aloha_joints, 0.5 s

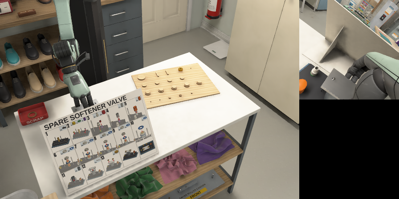R joints -24 28 99 10 -91 -13, 638 306 148, 0 0 -100, 76 65 0, 52, tips 19 21 149, 31 92 150, 9 92 150, -14 51 67. Torso joints 631. Base. Camera 1536 791 1042, -73 -16 -66, -20 98 -1
[-0.419, 0.491, 1.720, 0.171, -1.585, -0.230, 0.45, 0.019, 0.021, 0.149, 0.031, 0.092, 0.150, 0.009, 0.092, 0.150, -0.014, 0.051, 0.067, 0.631, 0.000, 0.000, 0.000]

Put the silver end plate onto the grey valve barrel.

[-0.419, 0.480, 1.712, 0.171, -1.565, -0.233, 0.48, 0.019, 0.019, 0.149, 0.031, 0.094, 0.150, 0.009, 0.094, 0.150, -0.014, 0.051, 0.067, 0.631, 0.000, 0.000, 0.000]
